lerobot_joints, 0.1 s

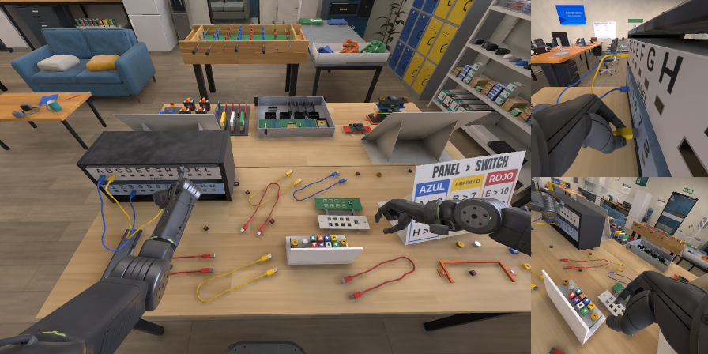R joints 50 89 -77 115 100 -27 -1, 412 -320 230, -11 33 -94, 95 33 0, 12, tips 13 22 105, 13 57 106, 5 36 62, -8 34 56, -18 33 50. L joints 31 9 -10 51 -40 -70 139, 620 379 91, 60 21 -77, 33 -95 0, 0, tips 5 -30 104, 13 -48 107, 6 -38 53, -9 -36 47, -19 -35 43. Torso joints 923. Base. Head 0 48. Camera 128 -1 742, 67 0 -74, 0 -100 0
{"right_j1.pos": 50.1, "right_j2.pos": 89.3, "right_j3.pos": -77.2, "right_j4.pos": 114.6, "right_j5.pos": 100.4, "right_j6.pos": -27.1, "right_j7.pos": -1.2, "right_grip.pos": 15, "right_thumb_x.pos": 12.7, "right_thumb_y.pos": 22.4, "right_thumb_z.pos": 104.6, "right_index_x.pos": 12.6, "right_index_y.pos": 57.1, "right_index_z.pos": 105.9, "right_middle_x.pos": 5.5, "right_middle_y.pos": 36.5, "right_middle_z.pos": 62.4, "right_ring_x.pos": -8.1, "right_ring_y.pos": 33.9, "right_ring_z.pos": 55.6, "right_little_x.pos": -17.9, "right_little_y.pos": 33.0, "right_little_z.pos": 49.9, "left_j1.pos": 31.3, "left_j2.pos": 8.7, "left_j3.pos": -9.7, "left_j4.pos": 51.5, "left_j5.pos": -40.1, "left_j6.pos": -70.0, "left_j7.pos": 138.6, "left_grip.pos": 1, "left_thumb_x.pos": 4.9, "left_thumb_y.pos": -30.0, "left_thumb_z.pos": 103.9, "left_index_x.pos": 13.1, "left_index_y.pos": -48.4, "left_index_z.pos": 106.8, "left_middle_x.pos": 5.8, "left_middle_y.pos": -37.8, "left_middle_z.pos": 52.6, "left_ring_x.pos": -8.8, "left_ring_y.pos": -35.9, "left_ring_z.pos": 47.1, "left_little_x.pos": -18.7, "left_little_y.pos": -34.8, "left_little_z.pos": 43.2, "t1.pos": 923.0, "forward.pos": 0.0, "left.pos": 0.0, "turn_left.pos": 0.0, "pan.pos": 0.0, "tilt.pos": 48.1}

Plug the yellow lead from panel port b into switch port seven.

{"right_j1.pos": 50.1, "right_j2.pos": 89.1, "right_j3.pos": -77.2, "right_j4.pos": 114.2, "right_j5.pos": 100.5, "right_j6.pos": -27.3, "right_j7.pos": -1.2, "right_grip.pos": 15, "right_thumb_x.pos": 12.9, "right_thumb_y.pos": 22.3, "right_thumb_z.pos": 104.7, "right_index_x.pos": 12.7, "right_index_y.pos": 57.2, "right_index_z.pos": 105.8, "right_middle_x.pos": 5.4, "right_middle_y.pos": 36.7, "right_middle_z.pos": 61.8, "right_ring_x.pos": -8.1, "right_ring_y.pos": 33.9, "right_ring_z.pos": 55.7, "right_little_x.pos": -17.5, "right_little_y.pos": 33.4, "right_little_z.pos": 49.2, "left_j1.pos": 32.9, "left_j2.pos": 8.4, "left_j3.pos": -10.0, "left_j4.pos": 48.8, "left_j5.pos": -40.4, "left_j6.pos": -68.8, "left_j7.pos": 139.5, "left_grip.pos": 0, "left_thumb_x.pos": 16.9, "left_thumb_y.pos": -58.0, "left_thumb_z.pos": 90.8, "left_index_x.pos": 20.1, "left_index_y.pos": -15.4, "left_index_z.pos": 89.3, "left_middle_x.pos": 5.8, "left_middle_y.pos": -37.8, "left_middle_z.pos": 53.4, "left_ring_x.pos": -9.0, "left_ring_y.pos": -36.2, "left_ring_z.pos": 47.5, "left_little_x.pos": -18.3, "left_little_y.pos": -35.1, "left_little_z.pos": 44.0, "t1.pos": 923.0, "forward.pos": 0.1, "left.pos": 0.0, "turn_left.pos": 0.0, "pan.pos": -0.1, "tilt.pos": 48.1}
